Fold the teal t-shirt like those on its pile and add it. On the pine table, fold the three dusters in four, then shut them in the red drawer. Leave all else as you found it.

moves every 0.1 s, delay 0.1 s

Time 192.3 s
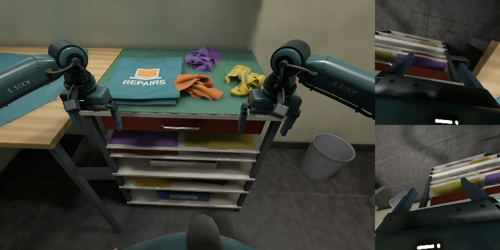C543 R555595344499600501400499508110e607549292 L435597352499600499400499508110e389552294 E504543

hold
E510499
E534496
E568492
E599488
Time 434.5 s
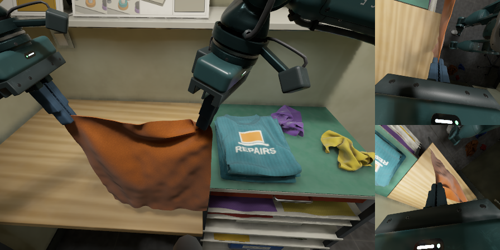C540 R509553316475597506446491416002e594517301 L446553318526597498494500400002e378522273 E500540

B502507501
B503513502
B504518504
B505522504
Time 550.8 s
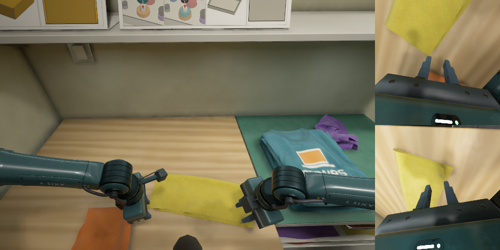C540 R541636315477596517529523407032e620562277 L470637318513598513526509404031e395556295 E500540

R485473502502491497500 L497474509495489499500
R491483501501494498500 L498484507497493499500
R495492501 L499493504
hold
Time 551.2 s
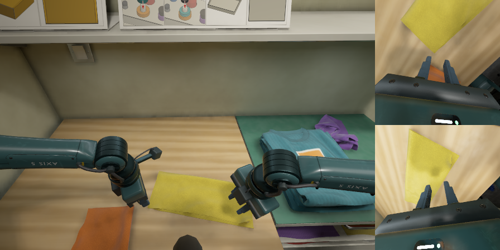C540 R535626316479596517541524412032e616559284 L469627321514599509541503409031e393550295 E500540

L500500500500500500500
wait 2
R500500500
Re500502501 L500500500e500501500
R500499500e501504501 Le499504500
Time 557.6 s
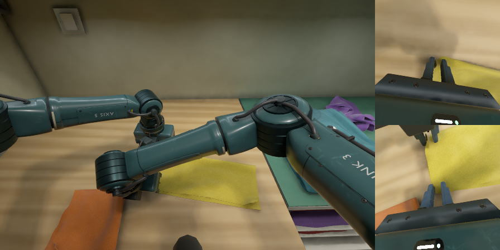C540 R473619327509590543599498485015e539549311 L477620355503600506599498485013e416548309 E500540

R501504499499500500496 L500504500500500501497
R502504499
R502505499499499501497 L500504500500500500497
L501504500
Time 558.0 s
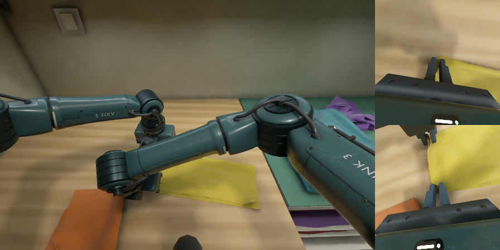C540 R474619327509590542599498485007e540549311 L478620355503600507599498485006e417548309 E500540

R502505500499500500500
L501504500
R503505499
L501504500
hold
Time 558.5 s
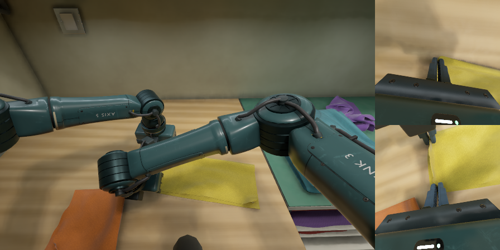C540 R474619327508590543599498486006e541549311 L478620355503600507599498486004e417548309 E500540

hold
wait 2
R502502500 L501502500
R503500500 L502499500
R504495499 L503495500
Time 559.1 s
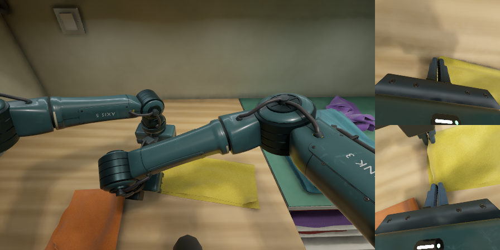C540 R475619327508590542599498486005e541549311 L478620354503600506599498485004e417548309 E500540

R505491498499500500495 L504490500500500500495
R506488499 L506487499
R507487500 L507487499
R509487499 L509487499
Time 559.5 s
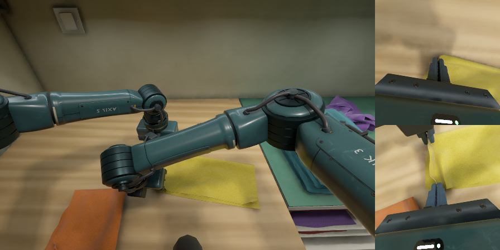C540 R477614326508591542599498486002e544546312 L480616354503600506599498485003e418546310 E500540

R511488498 L511487498
R510489499 L510489498
R508492499 L508492499
R505496499 L505496500
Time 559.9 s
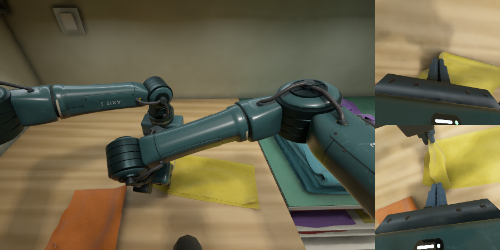C540 R481609325508591542599498486002e548543313 L485610353503600506599498485003e420543310 E500540

hold
hold
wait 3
R499501500
hold
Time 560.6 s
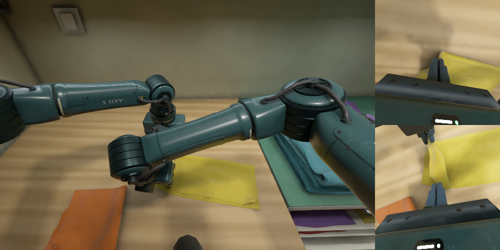C540 R482609325508591542599498486002e549542313 L486610353503600506599498485003e421543311 E500540

hold
hold
R502497500 L502497500
R505493499500500501500 L505493499
R510487498500500502500 L510486498500500499500
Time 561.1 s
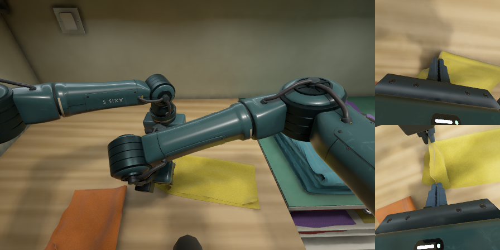C540 R482608325508591542599498486002e549542313 L486609353503600506599498486003e422543311 E500540

R515483497500501502500 L515481497
R517482497500500503500 L518480497499500498500
R518483497500500503500 L517482497
R518485497500500503500 L518485497500500498500
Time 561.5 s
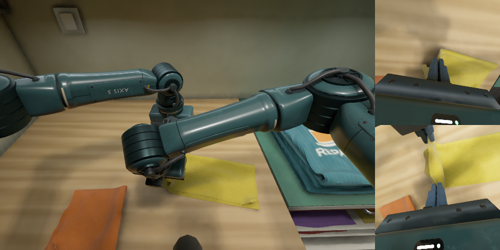C540 R489600324504591542599503486002e557539313 L492601352505600506599496486003e425540312 E500540

R518488497500500502500 L519487496
R518492497500500503500 L519491497500500499500
R520495497500501504500 L519494497500500498500
R521497496500500504500e528497495 L521497496
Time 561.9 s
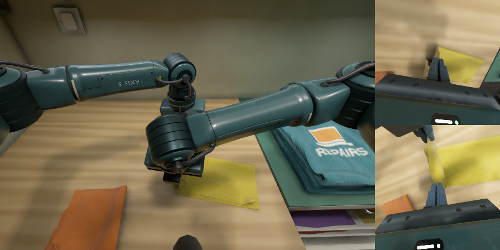C540 R497596322500590543599507486002e568536313 L501596351507600506599494486003e430537313 E500540

R521498496500500505500e529497493 L521498496500500499500
R522499496500500506500 L522498496500500499500e518497502
R523499496500500506500 L523498496500500498500e516496501
R522499496500500506500 L523499496
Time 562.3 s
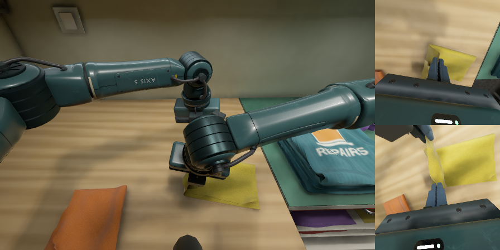C540 R507594320492590543598515486002e582535309 L511594349509599506599492486003e437536314 E500540

R522499496500500506500 L522499496500500498500
R522500496500500505500 L522499496
R521501496500500505500 L521501496
R521504496500500505500 L521504496
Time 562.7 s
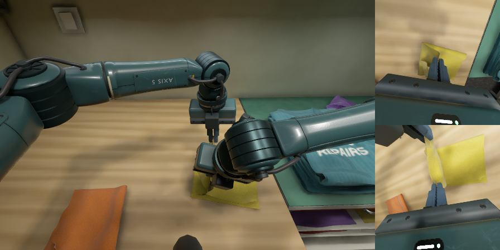C540 R517594319485589544596524486002e597537303 L521594347511599506598490486003e445536314 E500540

R521507497500499505500 L521507496
R521511497499499505500 L520511497
R521514496499500505500 L520513497
R520515496500500505500 L520515496
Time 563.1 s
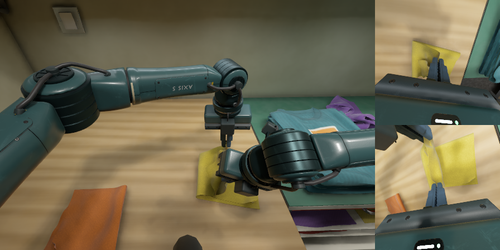C540 R526597317477587543594531486002e611541292 L530598346511599506598490486003e454538313 E500540

R519516497500500505500 L519515497
R517516497500500506500e520506472 L517515497
R515515497499499505500 L516515497
R513512498499499504500 L514513498
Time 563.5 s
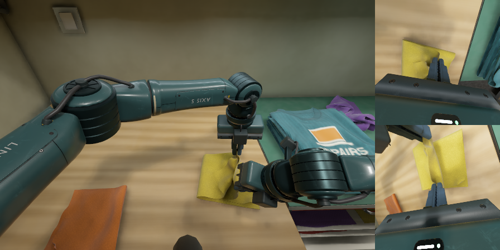C540 R534605315470585543591539486002e622545280 L538605344511599506598490486003e462542312 E500540

R513512498499500504500 L513512498
R512512498500500503500 L513511498
R511512498500500502500 L512511497
R509511499499499502500 L511511497
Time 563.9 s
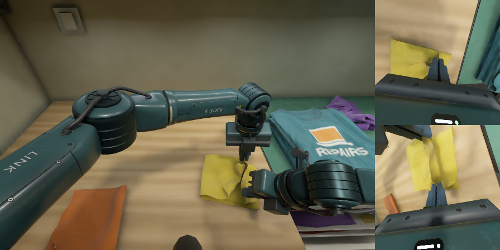C540 R540610314466584542589543487002e627547270 L544610343511599506598490486003e469545309 E500540

R508510499499499503500 L510511498
R508510498 L509511499
R507510498499500502500 L508509499
R504508499499500502500 L506507499
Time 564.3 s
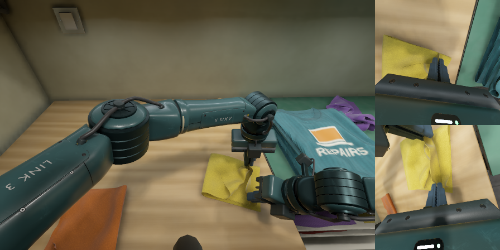C540 R543615314463583541588545487002e630548265 L548615342511599506598490486003e475549307 E500540

R502504500 L503505499
R501502500
hold
L501500500
L501500501499500500500
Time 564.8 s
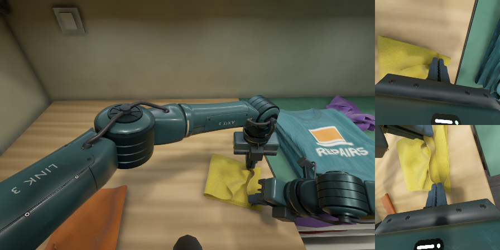C540 R544616314462583541587547487002e630548263 L549617342511599506598490486003e477550306 E500540

hold
hold
R502500500 L502501499500500498500
R504501499500501500500 L505501499500501496500
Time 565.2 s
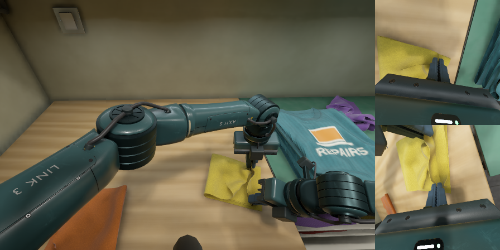C540 R544616314462583541587547487002e630548263 L550617342511599505598490486003e478550305 E500540

R506501498501502499500 L509501498499502493500
R508501498501502498510 L511502497498502491510
R507501499500502497506 L508502498498502493504
R503500500499501496503 L504501500499501496507
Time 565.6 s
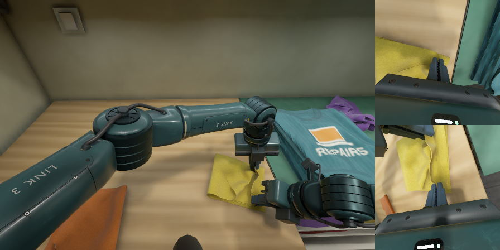C540 R547617313464583542588545485008e631548261 L553617341520598503597480484003e476552306 E500540

R500500500498500495500 L502500500499500498500
R500499500497499495509 L501499500499500499512
R501499500497499495500 L501499500500500499500
R501500500497499494503 L501500500500500499508
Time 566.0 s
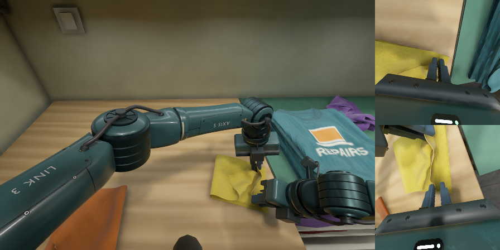C540 R548616313470587540591539484015e630548263 L554617341524597501596476483010e475552306 E500540

R504500499495499492500 L505500499499500496500
R509501498493499490500e495492514 L511500498499500493500
R514502497492499488500 L515500497498500491500
R516500497491498488504 L517499496498500490504
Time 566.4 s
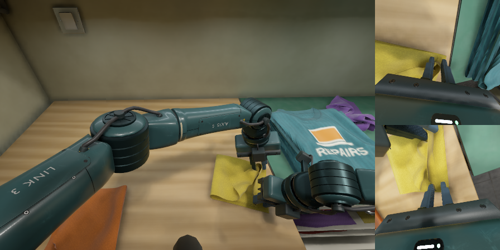C540 R550617312480592533595527483018e628546269 L557617340530595501594471484018e474554306 E500540

R511496498492498491500 L511495497499500493500
R504489499495500495504 L502490499499500497504
R498479500497500497500 L495481501
R495472501497500497500 L491474502
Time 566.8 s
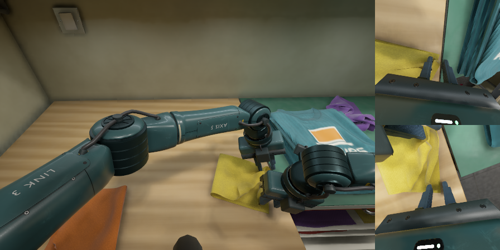C540 R554615311492597522598512482026e626543273 L561615339539592498591461484026e473555307 E500540

R495476501 L491476502
R496484501499500499500 L493484502
R498492501 L497493501
R499498501
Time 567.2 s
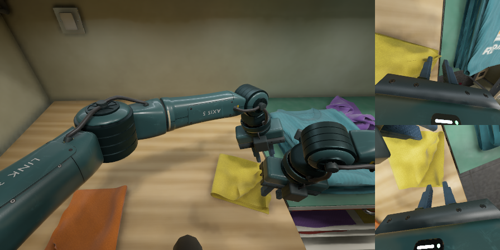C540 R553605312495598519598508482026e624540276 L558606340540592498591461484026e468550309 E500540

hold
hold
L500500499
hold
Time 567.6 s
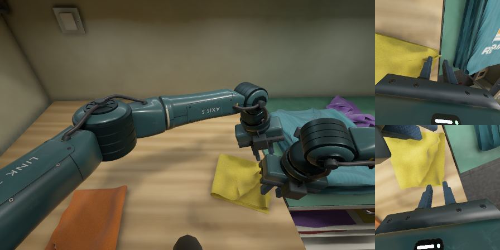C540 R552604312495598519598508482026e624540276 L557605340540592498591461484026e468550309 E500540

R499500500 L497499501
R499499501499502500500 L492496502501501500500
R497498503499504500503 L482492504501502500500
R495498506499506500500 L469487506501502501500
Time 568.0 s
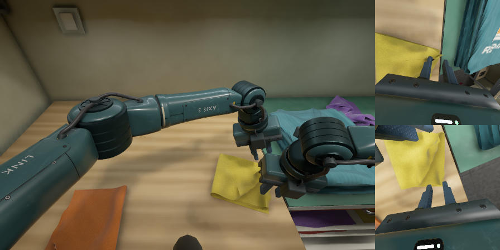C540 R552604312495598518598508480027e624539277 L555604341539592499590461483026e466549310 E500540

R494498507498508500500 L462484506502503501500
R494498507498508500500 L460483505502503501500
R495498507498508500500e493494510 L461485503501503501500
R495499507498508501500e494495508 L462486502501504501500
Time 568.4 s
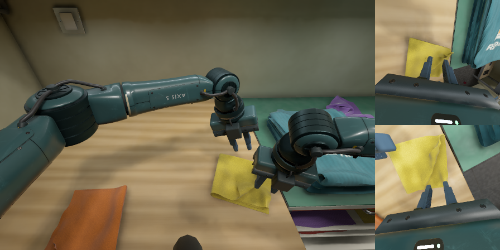C540 R549603315497599516595508469029e621539281 L538597343538592500590463479026e451546314 E500540

R495500508498508501503 L461487501502504500500
R495500508498508500500 L461488500502503500500
R495499508498507499500 L461488500503504500503
R495501507498505499500 L462490498503504499500
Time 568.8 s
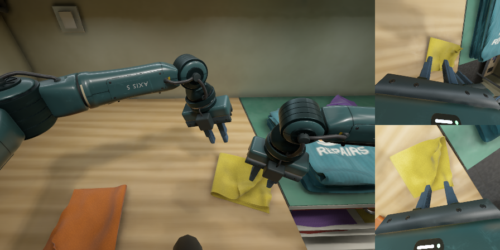C540 R547602319498599513590507457032e618537285 L521590343538592501589463472026e433542313 E500540

R496502508497505500500 L462490496503504499500
R496502508497505500500 L462490493503504499500
R496502508498505500500 L462490491503505499500
R496503508498505500500 L462491490503505498500
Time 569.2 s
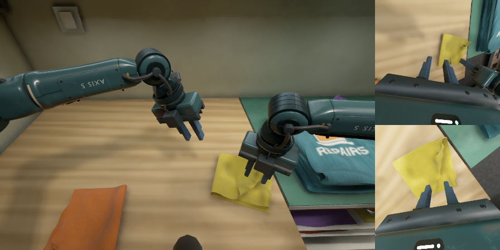C540 R545603322499600508587505450032e614537289 L504586341540591503586463465029e416541309 E500540

R496504508497505499500 L461492488504504498500
R496504508497505499500 L462492486504504499503
R496504509497505500500 L462492484503504499500e464495474
R497505509498505500500 L462493482503504499500
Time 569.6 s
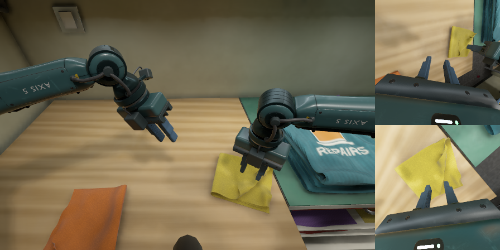C540 R544605326501600504582502443032e610538293 L487582335543590506582463457032e398541300 E500540

R497506509498505499500 L461494481503505499500
R497506509497505499500 L462495479503505499500
R497505508498504500500 L468496482503504499500
R498504505499503500500 L479498488501502499500
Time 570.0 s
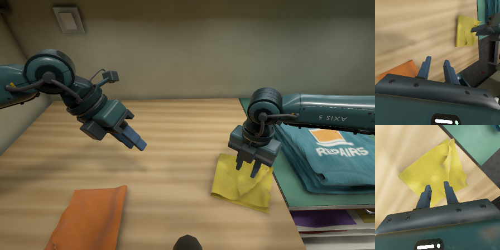C540 R542608330502600500578498437032e607539296 L470580326545589508578464449032e383541285 E500540

R499502503 L489498494500501499500
hold
L499500499
hold
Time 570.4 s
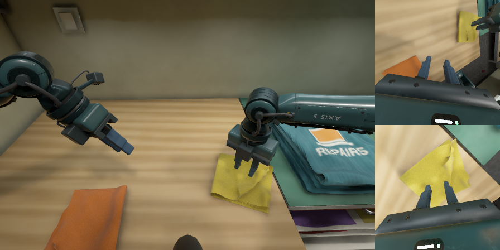C540 R542609331502600499576498436032e605540297 L465579324547588508577464448032e378541278 E500540

hold
R500503500500502500500
R500506499500505500500
R499511499500510500500
R499515499500513500500
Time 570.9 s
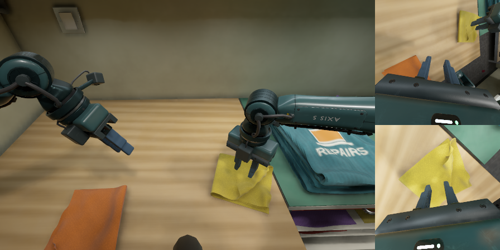C540 R542610331502600499574498433032e605541297 L465579324547588508577464448032e378541278 E500540

R499516499500512500500
R500514499500510500500
R500511499
R500509500
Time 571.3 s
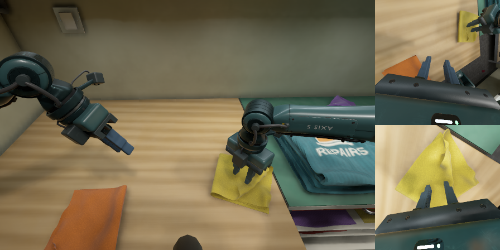C540 R542616330501600498561498421032e605544298 L465579324547588508577464448032e378541278 E500540

R500506500
R500504500
hold
R500502500500501500500
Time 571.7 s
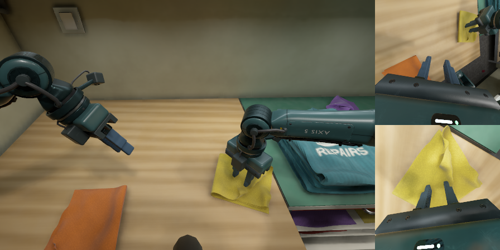C540 R541619331501600498560498420032e604545298 L465579324547588508577464448032e378541278 E500540

hold
hold
R499502502
R496502505
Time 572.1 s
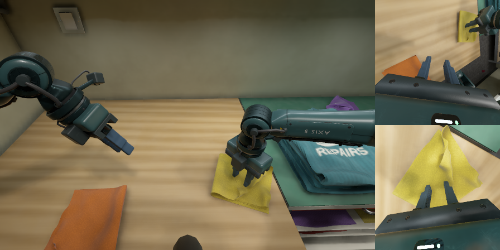C540 R541619331501600498559498419032e604545298 L465579324547588508577464448032e378541278 E500540

R492502510
R489501514
R488501516
R488501515
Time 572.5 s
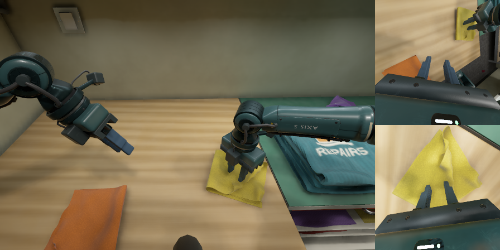C540 R538619335501600498559498419032e601546300 L465579324547588508577464448032e378541278 E500540

R488501514
R489501514
R490501513
R491501511
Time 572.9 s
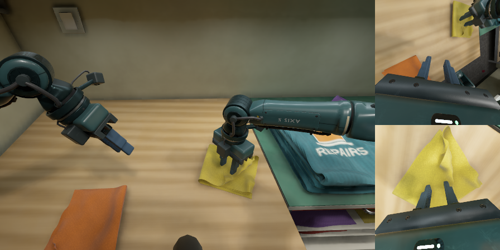C540 R533619342501600498559498419032e594546304 L465579324547588508577464448032e378541278 E500540

R492501509
R494501508500499500497
R495501506
R497501504500500500497
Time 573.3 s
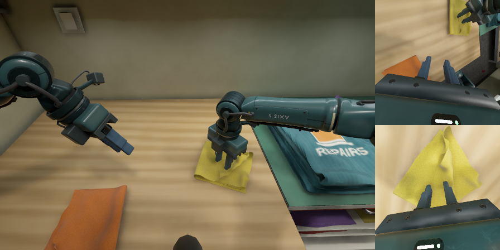C540 R530619345501600498560498420029e590547306 L465579324547588508577464448032e378541278 E500540

R497501503
R497501503500500501495
R498501503
R498501503500500500496
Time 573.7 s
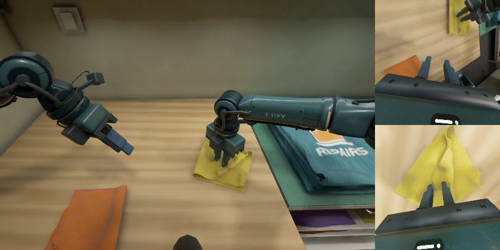C540 R529619347501600498560498420022e588547307 L465579324547588508577464448032e378541278 E500540

hold
R499501502500500500496
R498500502
R498501502500500500496
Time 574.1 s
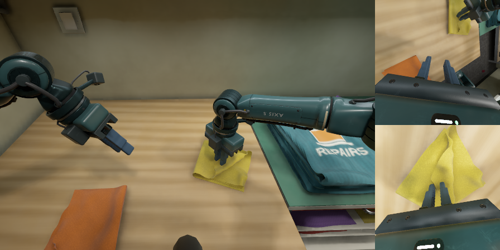C540 R528619348501600498559498420014e587547307 L465579324547588508577464448032e378541278 E500540

R499501502
R499500501
hold
hold
R500501501500500500497
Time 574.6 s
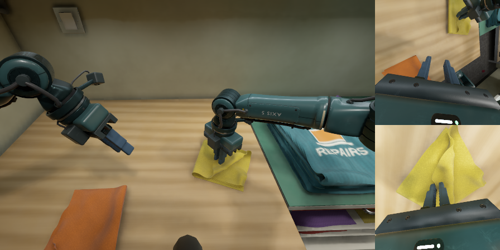C540 R528619348501600498559498420009e586547308 L465579324547588508577464448032e378541278 E500540

hold
R500501500500500500505
hold
R500501501500500500495
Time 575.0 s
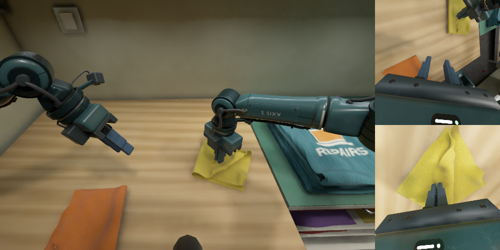C540 R528619349501600498559498420004e586547308 L465579324547588508577464448032e378541278 E500540

hold
hold
hold
hold
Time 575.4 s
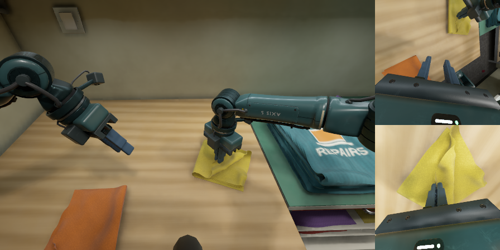C540 R528619349501600498560498420003e586548308 L465579324547588508577464448032e378541278 E500540

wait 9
R500499500
R501497499
R501494498
R502492497
R502491497
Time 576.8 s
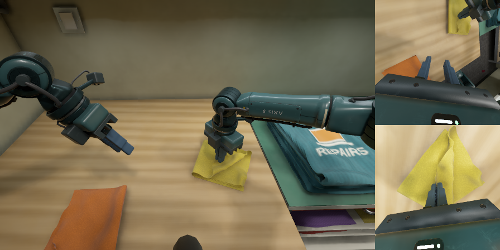C540 R528617348501600498560498420003e587547308 L465579324547588508577464448032e378541278 E500540

R502492497
R502494498
R501496498
R500497499
